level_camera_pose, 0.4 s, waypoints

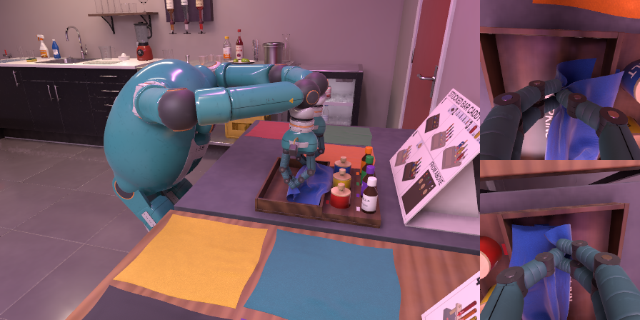R 138 407 820, -5 100 2, -95 -6 32, 0, tips 0 -4 145, 12 4 147, -12 1 145. L 200 417 994, -5 100 1, 95 5 -31, 0, tips 0 4 142, 12 -6 145, -12 -7 146. Base. Camera 485, -1 38 92, 100 2 0
R534602455495600502405494532000t500500500i500500500m500500500 L550604498495600501595505469000t500500500i500500500m500500500 B500500500

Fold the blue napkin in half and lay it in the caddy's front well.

R528607457490599503406490532000t500529480i500475486m500480488 L544609500490600502595510469000t500486492i500512495m500514494
